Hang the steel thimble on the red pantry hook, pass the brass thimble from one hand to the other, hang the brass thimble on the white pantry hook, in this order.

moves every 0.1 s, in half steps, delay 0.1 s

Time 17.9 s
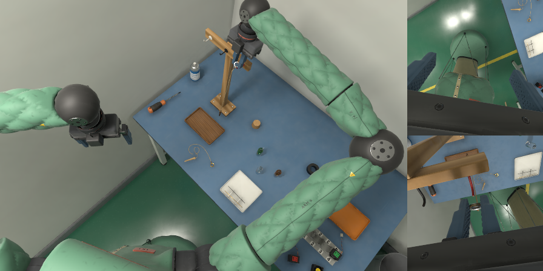C567 R529709405488599488569500428017e605665306 L432688322500600500600500507110e310629292

hold
hold
R498500498
R500504500
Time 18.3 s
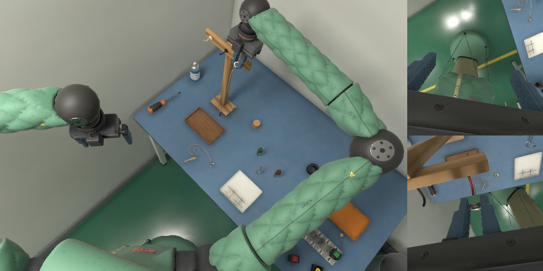C567 R529709405488599488569500428017e605665306 L432688322500600500600500507110e310629292

R500508500
R500512500
R500514498e495514516
R500514498
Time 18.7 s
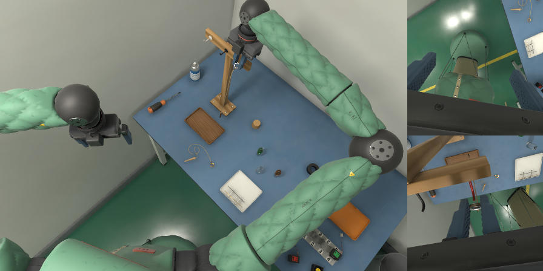C567 R530713406488599488569500428017e606666306 L432688322500600500600500507110e310629292

R500514498
R498512500502500500500
R498508498506500494500
R500504498511500489500
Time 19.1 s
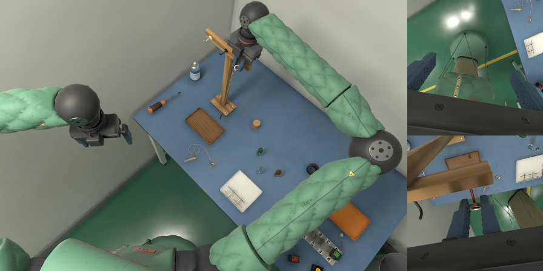C567 R530716406489599490569500428017e606667306 L432688322500600500600500507110e309629292

R500502500515500485500
R500500500517500483500
R500500500517500483500
R502498500517500483500
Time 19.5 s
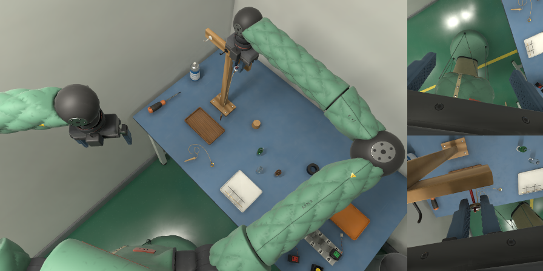C567 R531717407501600501569500428017e606665304 L432688322500600500600500507110e309629292

R502498500515500483500
R502498500515500483500e491496510
R502498502517500483500
R502498502517500483500
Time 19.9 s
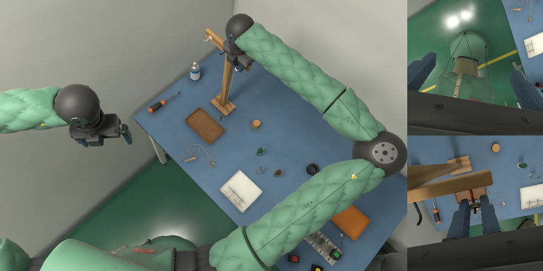C567 R532717408513598513569500428017e606663303 L432688322500600500600500507110e310629292

R502498500517500483500
R502496500515500483500
R502496500515500485500
R502498502515500485500
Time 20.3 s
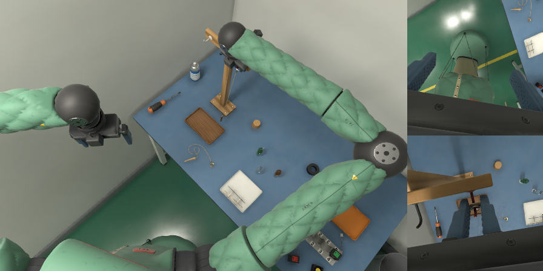C567 R533717408525594523569500428017e605660302 L432688322500600500600500507110e310629292

R502498500513500487500
R500496500509500490500
R498496498504500496500
hold
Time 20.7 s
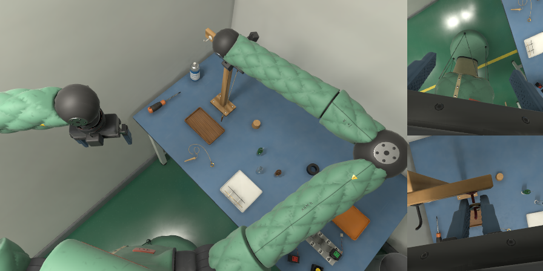C567 R533718409531590530569500428017e605659302 L432688322500600500600500507110e310629292

hold
hold
hold
hold
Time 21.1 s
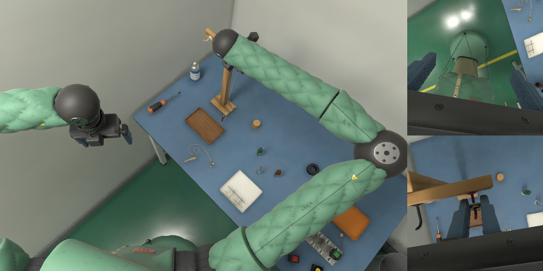C567 R533718409531590530569500428017e605659302 L432688322500600500600500507110e310629292

hold
hold
hold
hold
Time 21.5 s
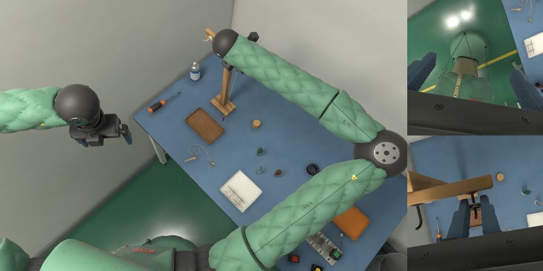C567 R533718409531590530569500428017e605659302 L432688322500600500600500507110e310629292

hold
hold
hold
hold
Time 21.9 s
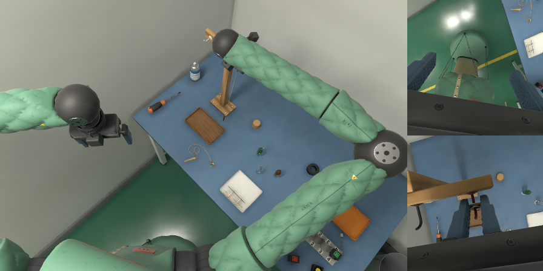C567 R533718409531590530569500428017e605659302 L432688322500600500600500507110e310629292

hold
hold
hold
hold
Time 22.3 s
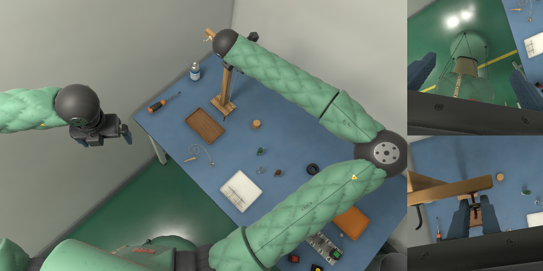C567 R533718409531590530569500428017e605659302 L432688322500600500600500507110e310629292

hold
hold
hold
hold
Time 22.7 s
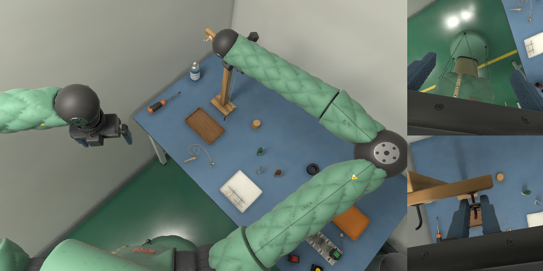C567 R533718409531590530569500428017e605659302 L432688322500600500600500507110e310629292

hold
hold
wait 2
R498496498500500500519
hold
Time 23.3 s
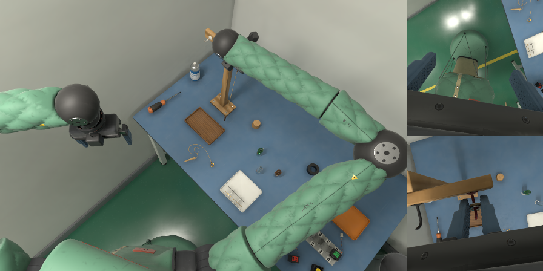C567 R533718409531590530569500428017e605659302 L432688322500600500600500507110e310629292

hold
hold
R494496492500500498484
R487492485
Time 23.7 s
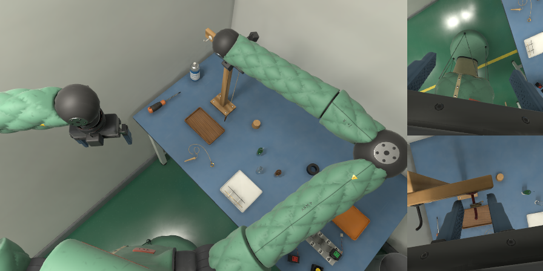C567 R533718409531590530569500428036e605659302 L432688322500600500600500507110e310629292

R474490472
R458488456e492494508
R447496439
R442510427
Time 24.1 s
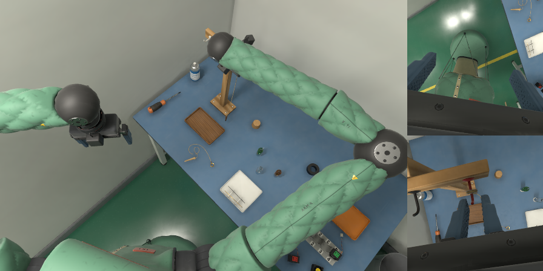C567 R527716402531590530569500428020e604657301 L432688322500600500600500507110e310629292

R444528423500498500500
R452546423496492502500e499510510
R462564430492486502500e509526513
R472576438490478501500
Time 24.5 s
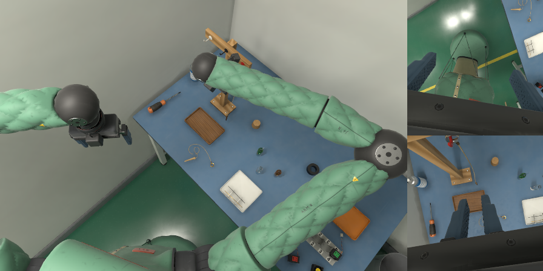C567 R517724387530591530572499431020e605658301 L432688322500600500600500507110e310629292

R479582443488472501500
R485586447488470503500e518542509
R487590449488470503500e519548511
R491592453488468501500e517550513
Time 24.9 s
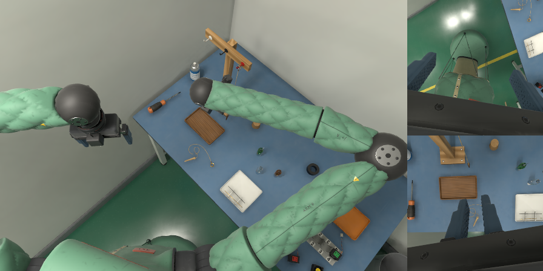C567 R513742376523593528584495446020e609666302 L432688322500600500600500507110e310629292

R492590457490468501500e515548511
R494592460490470503500e513548511
R496594462490470503500e508528508
R496592464492470504500e497512512
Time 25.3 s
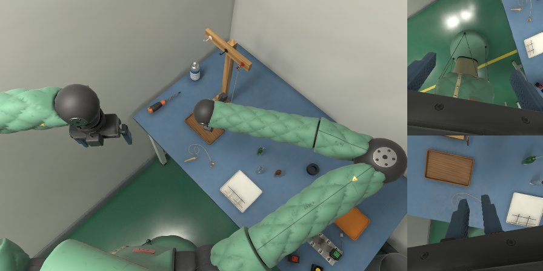C567 R512762368516596525594493467020e612674302 L432688322500600500600500507110e310629292

R494594464492468504500e495516516
R494594466492468504500e489508521
R496596468494468504500e489514523
R496592472494470504500e482508531
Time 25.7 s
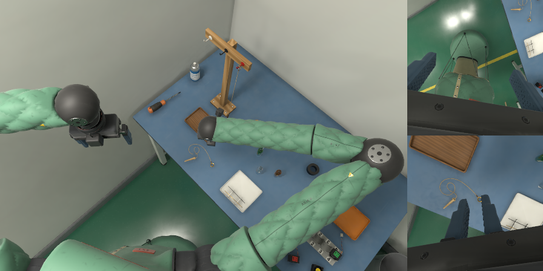C567 R511783361508597522599494490020e611676305 L432688322500600500600500507110e310629292

R496598474494468504500e476508539
R495598478496468504500e465498548
R495594480496468504500e461502552
R497586486496468504500e471518546
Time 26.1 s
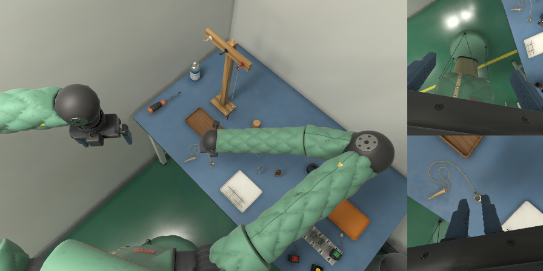C567 R510805356501598519599496514020e605677313 L432688322500600500600500507110e310629292

R497574490498474504500e486534535
R498562492498480504500e480526535
R498544494500488502500e470504536
R498526498e466492534
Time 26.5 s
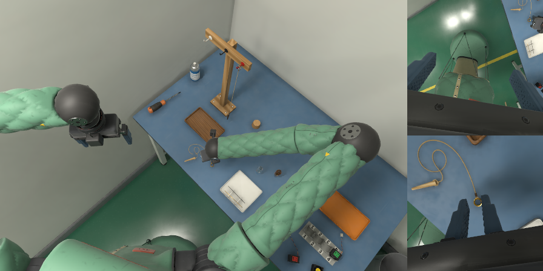C567 R510820354495599517595499531020e602681320 L432688322500600500600500507110e310629292

R496512496e475492525
R498502498500500500500
hold
hold
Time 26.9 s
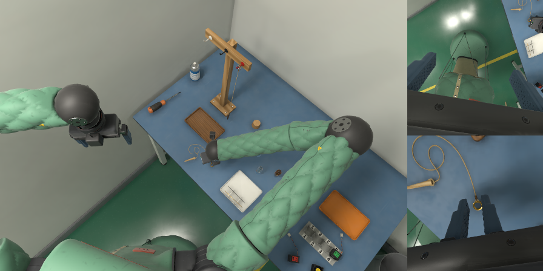C567 R510823354495598517595499532020e599680322 L432688322500600500600500507110e310629292

hold
hold
hold
hold
